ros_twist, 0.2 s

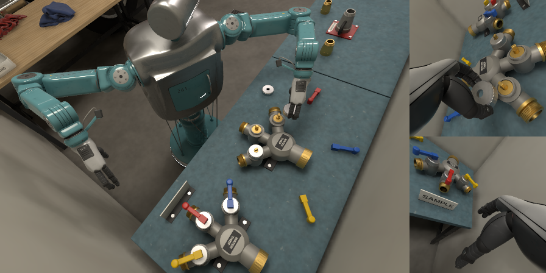R 403 -411 242, 0 0 -100, 100 0 0, 96, tips 15 -12 123, 21 106 124, 4 106 125. L 482 293 142, 0 1 -100, -81 59 0, 51, tips 15 -12 124, 24 -78 125, 6 -78 125. Base. Camera 821 -185 878, -49 14 -86, 47 87 -12

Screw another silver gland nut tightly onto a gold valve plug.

right_twist: {linear: {x: 0.000, y: 0.000, z: 0.000}, angular: {x: 0.00, y: 0.00, z: 0.00}}
right_gripper: {position: 0.096}
right_thumb: {thumb_x: 0.000, thumb_y: 0.000, thumb_z: 0.000}
right_index: {index_x: 0.000, index_y: 0.000, index_z: 0.000}
right_middle: {middle_x: 0.000, middle_y: 0.000, middle_z: 0.000}
left_twist: {linear: {x: -0.065, y: -0.129, z: -0.005}, angular: {x: 0.00, y: 0.00, z: 0.00}}
left_gripper: {position: 0.036}
left_thumb: {thumb_x: 0.000, thumb_y: 0.000, thumb_z: 0.000}
left_index: {index_x: 0.000, index_y: 0.000, index_z: 0.000}
left_middle: {middle_x: 0.000, middle_y: 0.000, middle_z: 0.000}
cmd_vel: {linear: {x: 0.000, y: 0.000}, angular: {z: 0.00}}
